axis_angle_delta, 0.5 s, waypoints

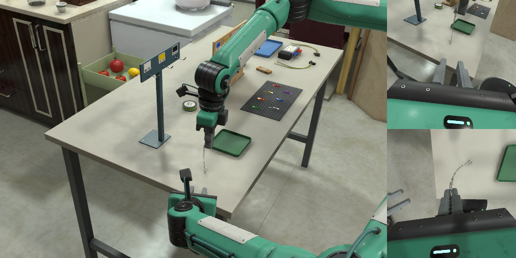R 616 93 161, 1 0 -100, 1 -100 0, 3. L 600 237 106, 17 -91 -39, -98 -18 -1, 22. Camera 371 952 811, 27 -78 -56, -94 -33 1

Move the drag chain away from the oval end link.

right position: -0.5 2.7 -0.3; gripper: 0.0
left position: 0.0 0.0 0.0
